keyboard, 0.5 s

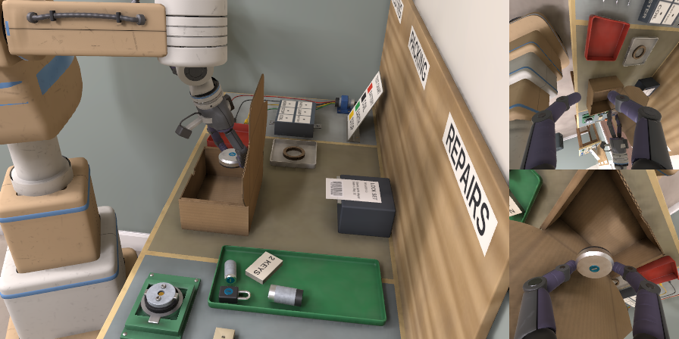R -41 521 847, 28 94 19, -58 1 81, 52, tips 0 -34 146, 0 35 146. L -155 453 1148, 27 85 -45, 95 -30 1, 40, tips 0 29 146, 0 -28 146. Base. Camera 1463, 1 55 83, 100 -1 0

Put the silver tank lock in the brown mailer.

R> d3 f13 w13 x15 L> x1 B 0 0 -0.1
